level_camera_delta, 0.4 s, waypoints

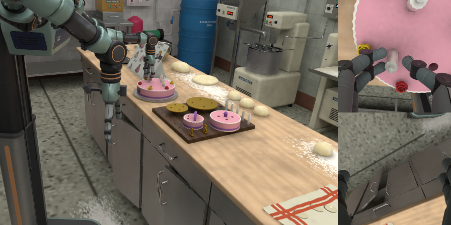R -153 460 893, 0 100 0, -1 0 100, 126, tips 0 -75 146, 12 74 147, -12 74 147. L -85 623 1886, -1 100 6, 48 5 -88, 21, tips 0 19 146, 12 -19 147, -12 -19 147. Base. Camera 727, 2 41 91, 100 -6 0

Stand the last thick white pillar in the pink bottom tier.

R500500500 L499462500500492500500t500500500i500499500m500500500 B500500500
